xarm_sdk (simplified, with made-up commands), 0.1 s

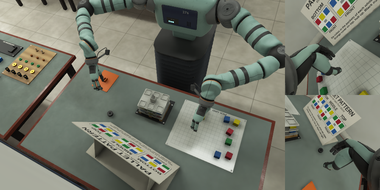R 560 -248 150, -5 14 -99, 94 33 0, 38, tips 12 13 105, 18 64 105, 3 64 105. L 560 256 100, 0 -1 -100, -100 2 0, 38, tips 13 -14 104, 18 -64 105, 3 -64 105. Base. Camera 1018 314 1008, -46 -32 -83, -44 89 -11
right.set_servo_cartesian([559.8, -248.2, 149.6, 179.9, -8.5, 109.3])
right.set_gripper_position(405)
right.move_thumb(12.5, 13.4, 104.7)
right.move_index(17.6, 64.4, 105.4)
right.move_middle(3.0, 64.5, 105.2)
left.set_servo_cartesian([560.4, 255.8, 100.2, -179.8, -0.4, -90.9])
left.set_gripper_position(402)
left.move_thumb(12.9, -13.6, 104.0)
left.move_index(17.8, -64.3, 105.1)
left.move_middle(3.1, -64.3, 105.1)
base.move(0.0, 0.0, 0.0)

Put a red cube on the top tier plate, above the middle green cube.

right.set_servo_cartesian([559.9, -248.2, 149.5, 180.0, -8.4, 109.3])
right.set_gripper_position(407)
right.move_thumb(12.6, 13.5, 104.7)
right.move_index(17.6, 64.5, 105.4)
left.set_servo_cartesian([575.2, 305.7, 92.6, -179.8, -0.4, -91.5])
left.set_gripper_position(400)
left.move_thumb(13.6, -14.1, 104.0)
left.move_index(17.6, -64.0, 105.1)
left.move_middle(3.1, -64.4, 105.0)
base.move(0.0, -0.2, 0.0)
